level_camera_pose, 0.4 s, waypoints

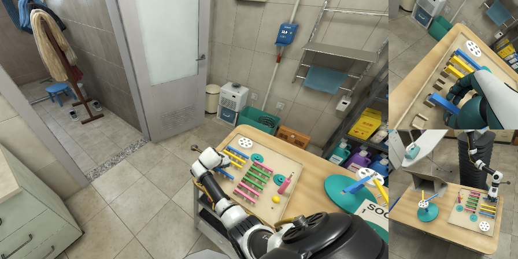R 121 745 527, 1 100 -1, 63 0 78, 20, tips 15 30 124, 24 65 126, 6 64 125, -10 40 66, -22 39 60. Base. Head -30 42. Camera 790, 0 67 74, 100 0 0
R530686382501600499563500578020t500500500i500500500m500500500r500500500l500500500 B500500500 E500500

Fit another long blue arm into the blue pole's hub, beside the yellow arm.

R530687382500600499563500578011t500504500i500495500m500495500r500500499
